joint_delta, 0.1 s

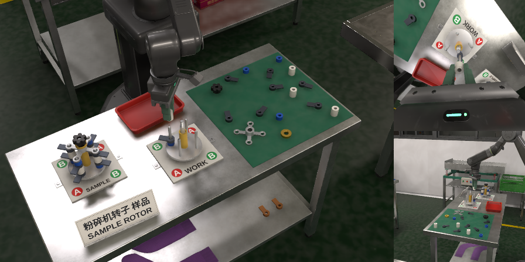R joints 19 50 68 0 63 118, 601 -251 870, -1 0 -100, 69 -73 -1, 20. Torso joints 413. Base. Camera 1450 -664 1802, -59 35 -73, 54 84 -3

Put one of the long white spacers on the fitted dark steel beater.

R503517507498475498494 B500500500
